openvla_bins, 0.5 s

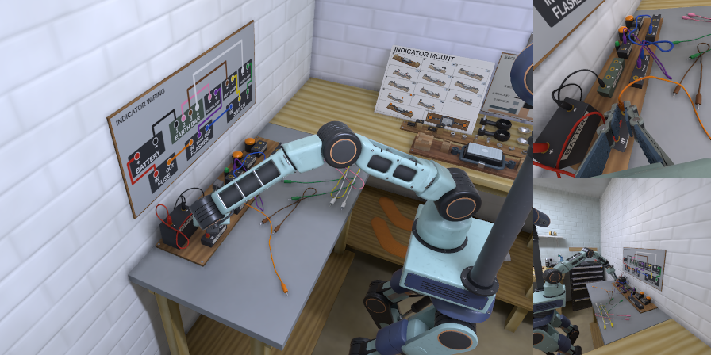R -154 119 1319, -4 13 99, 100 -5 4, 11. Base. Camera 1009, 0 -77 -63

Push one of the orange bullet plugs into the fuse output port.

128 135 133 129 131 127 1 128 128 128
